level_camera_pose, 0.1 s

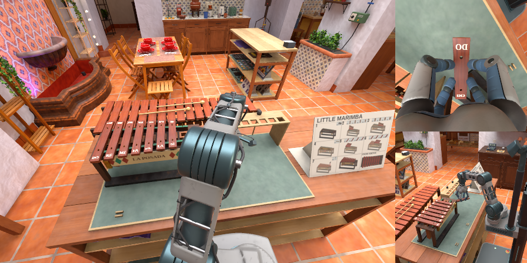R 117 560 453, 0 100 0, -99 0 -16, 43, tips 0 -31 156, 32 0 157, 0 31 157, -32 0 157. Base. Head -8 43. Camera 723, 0 68 73, 100 0 0
R529640363500600500401500484043t500500500i500500500m500500500r500500500 B500500500 E500500

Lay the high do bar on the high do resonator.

R528627364500600500401500484028t500518493i471500486m500471486r528500486
